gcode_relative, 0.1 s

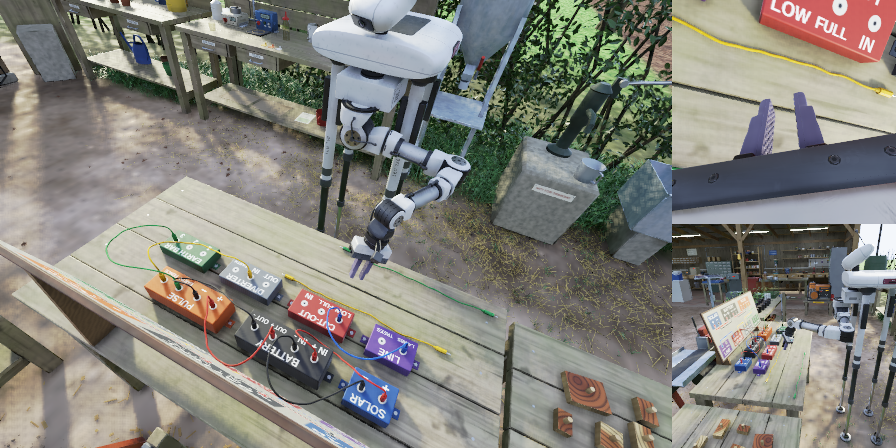R 656 204 99, 32 -14 -93, 47 -84 29, 22. Base. Camera 1208 311 854, -67 -24 -71, -42 90 9

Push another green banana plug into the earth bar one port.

G91 G1 X-15.3 Y-1.0 Z2.1 A-3.3 B3.5 C3.4 S21.6
